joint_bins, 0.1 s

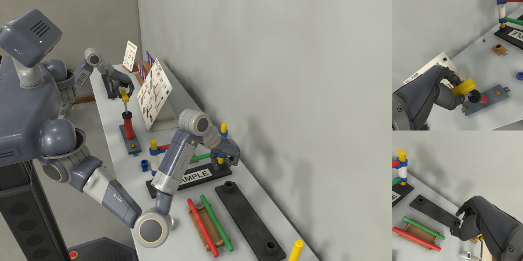R joints 46 68 -45 98 47 -102 24, 541 -270 344, -1 0 -100, 100 -1 -1, 17, tips 15 24 124, 15 70 125, 6 44 74, -10 40 66, -22 39 59. L joints 96 51 -49 121 64 -103 0, 346 410 286, -1 0 -100, -100 -3 1, 22, tips 15 -27 124, 23 -64 125, 7 -65 125, -10 -43 56, -22 -42 51. Torso joints 601. Base. Camera 168 -906 1012, 32 74 -59, 92 -38 2

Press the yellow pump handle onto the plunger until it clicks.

128 128 128 128 128 128 128 45 128 128 128 128 128 128 128 128 128 128 128 128 128 128 128 131 121 123 128 122 131 123 21 128 128 128 128 128 128 128 128 128 128 128 128 128 128 128 128 128 128 128
